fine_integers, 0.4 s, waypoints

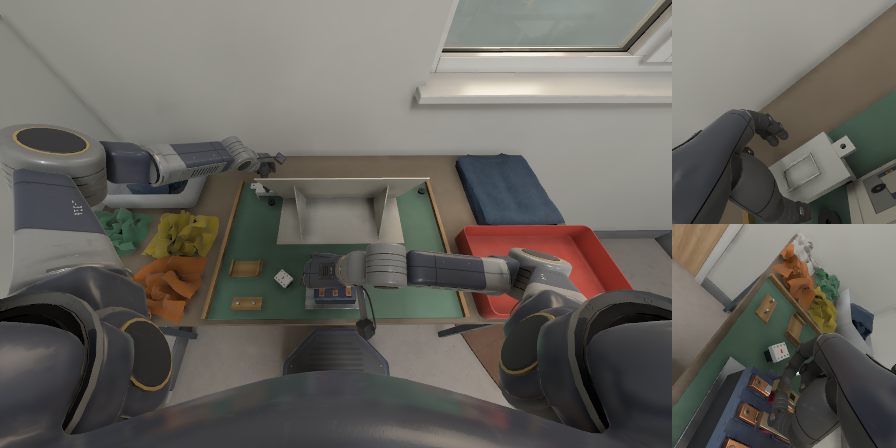R 275 34 917, 22 1 -98, 4 100 2, 3, tips 19 33 107, 20 58 108, 7 45 63, -10 43 56, -22 42 51. L 659 236 879, 0 0 -100, -100 -1 0, 78, tips 15 0 124, 24 -93 125, 6 -93 125, -10 -41 66, -21 -39 60. Base. Head 0 58. Camera 103 0 1472, 53 0 -85, 0 -100 0
27504,3414,91669,667,29175,293,307,1913,3340,10660,1960,5770,10819,662,4525,6287,-997,4301,5617,-2178,4153,5085,65946,23640,87872,22258,-22142,-34,7805,1488,-3,12450,2371,-9312,12528,611,-9304,12532,-950,-4059,6645,-2119,-3921,6009,0,0,0,-17,10139

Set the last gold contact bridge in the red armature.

27931,3618,91111,659,29158,290,0,1985,4267,10219,2059,4813,10255,665,4455,6265,-1020,4247,5584,-2139,4154,5079,65954,23655,87869,22262,-22146,-38,7797,1493,-69,12440,2369,-9314,12526,615,-9285,12531,-951,-4060,6658,-2089,-3843,5956,-8,-1,-1,-17,10136
